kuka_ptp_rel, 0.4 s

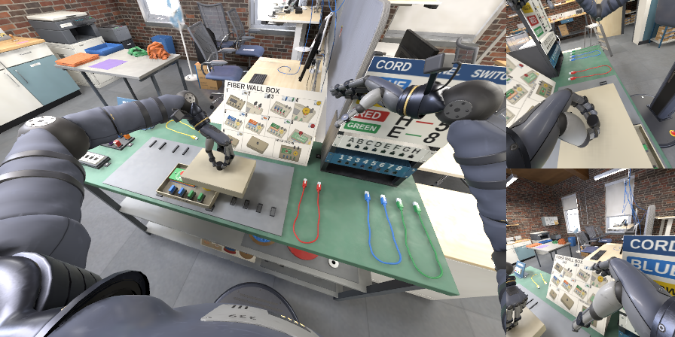R joints 56 44 -31 108 -107 58 -131, 587 -114 333, 12 75 -65, 95 11 30, 96, tips 15 -12 123, 21 106 124, 4 106 125, -13 107 122, -28 104 102. L joints 87 49 -97 77 134 -80 -55, 496 218 123, -42 -4 -91, -10 100 0, 18, tips 15 -30 124, 24 -63 125, 6 -63 125, -10 -42 56, -22 -41 51. Torso joints 708. Base. Camera 127 16 566, 64 14 -76, 21 -98 0

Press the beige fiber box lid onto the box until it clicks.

R: PTP_REL {A1 0.58, A2 -0.09, A3 0.08, A4 -0.26, A5 0.29, A6 0.43, A7 0.04}
L: PTP_REL {A1 0.95, A2 9.81, A3 -1.80, A4 0.90, A5 0.28, A6 -5.43, A7 -7.18}
L: GRIP(2.9)
SET_torso({t1 -4.3})
